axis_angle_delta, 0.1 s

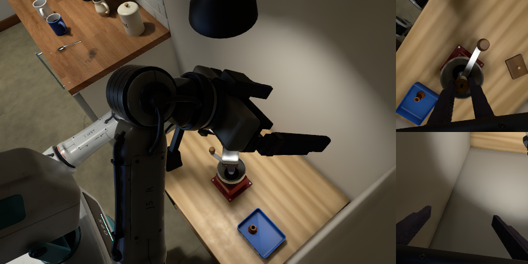R 554 -142 699, 77 -18 -62, 8 98 -18, 128. L 565 32 180, 0 0 -100, 63 77 0, 29. Base. Camera 325 -302 1092, 20 48 -85, 84 -53 -10

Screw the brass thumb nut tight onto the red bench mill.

right position: 0.0 0.0 0.0
left position: 0.0 0.0 -0.1; rotation: 0.00 0.00 1.00 6.0; gripper: 4.4
base: 0.0 0.0 0.0
